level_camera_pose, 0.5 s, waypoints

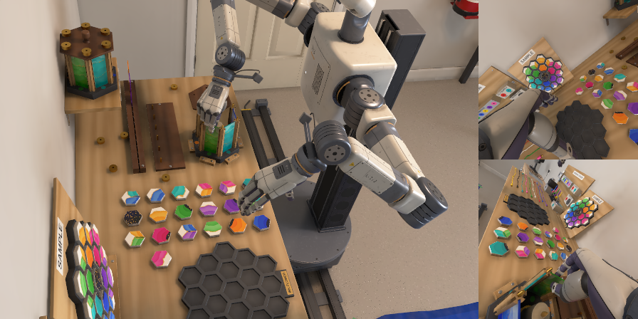R 33 1065 1087, -6 99 -14, -36 -15 -92, 0, tips 15 36 124, 16 57 125, 7 45 63, -10 43 56, -22 42 50. L 160 890 685, 0 100 0, 98 0 21, 96, tips 15 12 123, 21 -106 124, 4 -106 125, -13 -107 122, -28 -104 102. Base. Camera 1197, 8 74 67, 99 -11 0
R508766522494599486464485408000t500500500i500500500m500500500r500500500l500500500 L540722421500600500598500521096t500500500i500500500m500500500r500500500l500500500 B500500500

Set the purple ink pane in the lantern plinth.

R508766522494599486464485408005t500496500i499504500m500498507r500498508l501497508
